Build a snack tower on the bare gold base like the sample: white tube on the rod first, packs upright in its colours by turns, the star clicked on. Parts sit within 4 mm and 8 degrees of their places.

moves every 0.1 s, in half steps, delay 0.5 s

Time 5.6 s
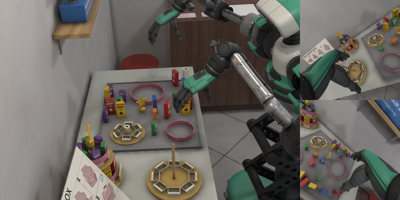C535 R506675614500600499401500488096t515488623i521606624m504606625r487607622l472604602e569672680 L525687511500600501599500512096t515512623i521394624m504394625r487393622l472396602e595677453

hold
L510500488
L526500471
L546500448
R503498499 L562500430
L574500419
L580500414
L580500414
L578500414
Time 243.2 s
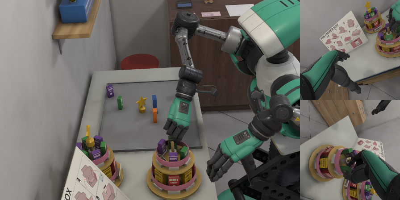C535 R506711498457590501500502400011t518528625i519564625m506544574r490540566l479539560e525657605 L543687434500600500599500514096t515512623i521394624m504394625r487393622l472396602e640677418

R500458500e508480502
R493446515499508497500e513474512
R479452539499524491500
R465468562498538487500
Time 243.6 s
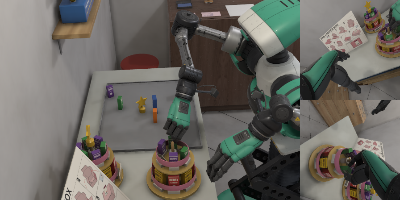C535 R506711498457590501500502400012t516528624i516565625m506544574r490540566l479539560e525657606 L543687434500600500599500514096t515512623i521394624m504394625r487393622l472396602e640677418

R457480576499546485500
R454492584497550484500e519496552
R454496586495550484500e521498553
R454498586492550485500e522502551
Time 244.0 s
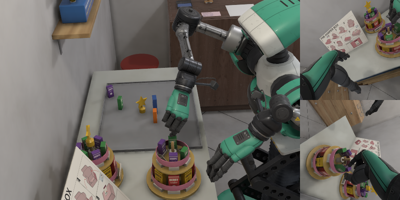C535 R505702500458591502496501400011t516528624i515565625m506544574r490540566l479539560e527654607 L543688434500600500599500514096t515512623i521394624m504394625r487393622l472396602e640677418

R452500585492552487500e520506548
R451504587492552487500e521508547
R453504588492550487500
R455508589489550488500
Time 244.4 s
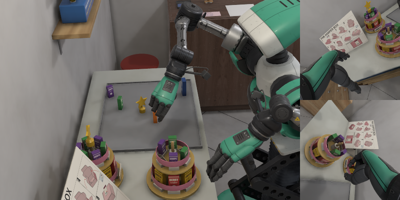C535 R496699517471595512464500407011t516528624i515565625m506544574r490540566l479539560e530653616 L543687434500600500599500514096t515512623i521394624m504394625r487393622l472396602e640677418

R454508586487550489500
R453508588486550491500
R453508588487550494500e526510538
R455512589487550494500
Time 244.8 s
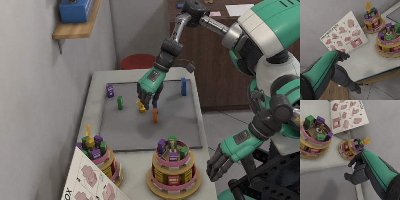C535 R487700535486598513433500426011t516528624i515565625m506544574r490540566l479539560e535654627 L543687434500600500599500514096t515512623i521394624m504394625r487393622l472396602e640677418

R458510587485550495500
R457514589484552497500
R457514589484552499500
R457516589483550501500e522512524
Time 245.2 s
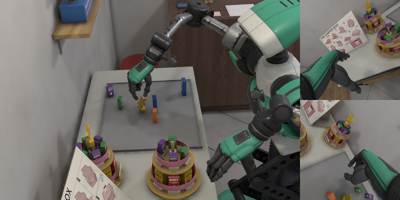C535 R477701553497600505411500455011t516528624i515565625m506544574r490540566l479539560e539658636 L543687434500600500599500514096t515512623i521394624m504394625r487393622l472396602e640677418

R457518589485550501500e521510521
R458518587484550503500
R458520587484550505500
R459522588486550506500
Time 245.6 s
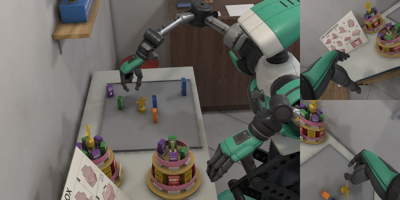C535 R468704571501600494400500490011t516528624i515565625m506544574r490540566l479539560e544662644 L543687434500600500599500514096t515512623i521394624m504394625r487393622l472396602e640677418

R459526588487550506500
R460528586487550508500
R460532586488552511500e503512505
R461540584488550513500e499508502
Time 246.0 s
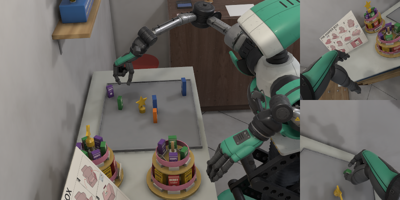C535 R458708589495598481404500527011t516528624i515565625m506544574r490540566l479539560e548665649 L543687434500600500599500514096t515512623i521394624m504394625r487393622l472396602e640677418

R461548582489548513500
R468556567493540510500
R480556542496526507500
R490542520499514504500
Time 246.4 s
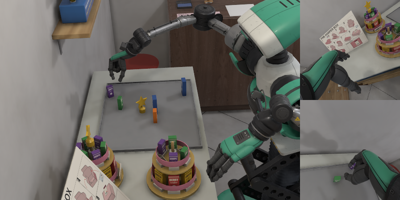C535 R449713607482595475419501559011t516528624i515565625m506544574r490540566l479539560e550669651 L543687434500600500599500514096t515512623i521394624m504394625r487393622l472396602e640677418

R498520508
hold
hold
R501498498
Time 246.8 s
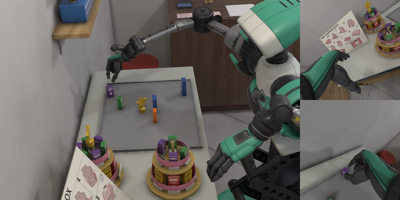C535 R441724623467591476442501581011t516528624i515565625m506544574r490540566l479539560e549672651 L543687434500600500599500514096t515512623i521394624m504394625r487393622l472396602e640677418

hold
hold
R499498497
hold
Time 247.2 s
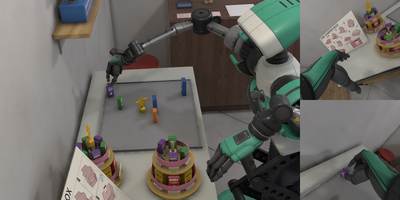C535 R440728624465591477445500583011t516528624i515565625m506544574r490540566l479539560e548674650 L543687434500600500599500514096t515512623i521394624m504394625r487393622l472396602e640677418

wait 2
R501506503
R503512503
R503520503
R502522501
R500522500
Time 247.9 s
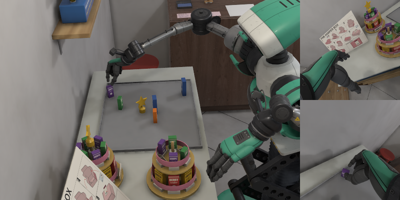C535 R440728624466591477445500583011t516528624i515565625m506544574r490540566l479539560e548674650 L543687434500600500599500514096t515512623i521394624m504394625r487393622l472396602e640677418

R500520500
R500518500
R500512500
hold
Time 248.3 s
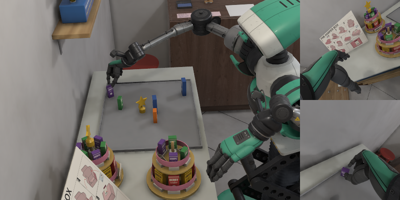C535 R440731624466591477445500583011t516528624i515565625m506544574r490540566l479539560e548675650 L543687434500600500599500514096t515512623i521394624m504394625r487393622l472396602e640677418

hold
R501500498
hold
R500500500t502504500i501498500
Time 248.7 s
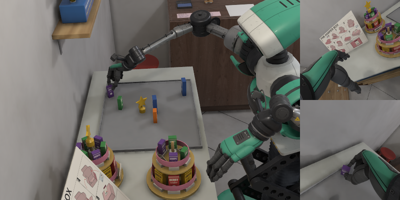C535 R440735624466591477445500583011t516528624i515565625m506544574r490540566l479539560e547676650 L543687434500600500599500514096t515512623i521394624m504394625r487393622l472396602e640677418

Ri502495499
Rt503504500
Ri501495499
Rt501502500i501495498
Rt500504500
